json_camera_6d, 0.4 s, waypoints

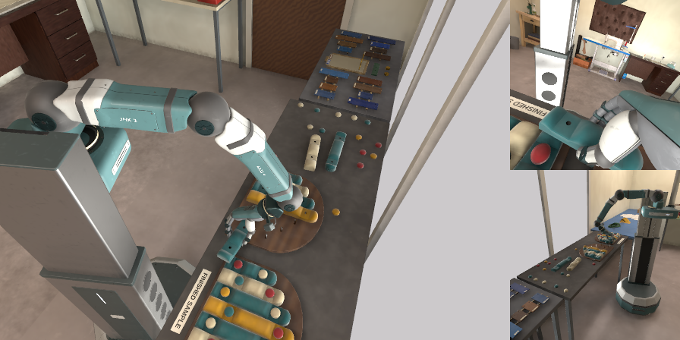R -57 215 1040, -25 85 46, -86 -41 29, 40, tips 15 18 124, 22 73 126, 4 74 125. Base. Camera 997, 2 -67 -74
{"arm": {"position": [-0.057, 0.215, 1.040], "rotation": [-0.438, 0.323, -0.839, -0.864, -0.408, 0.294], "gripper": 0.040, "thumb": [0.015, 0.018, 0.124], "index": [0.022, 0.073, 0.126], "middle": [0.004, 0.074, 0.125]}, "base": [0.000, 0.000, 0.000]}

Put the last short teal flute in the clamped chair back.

{"arm": {"position": [-0.057, 0.212, 1.043], "rotation": [-0.437, 0.319, -0.841, -0.865, -0.407, 0.295], "gripper": 0.025, "thumb": [0.016, 0.036, 0.121], "index": [0.021, 0.061, 0.123], "middle": [0.004, 0.068, 0.124]}, "base": [0.077, -0.001, -0.014]}
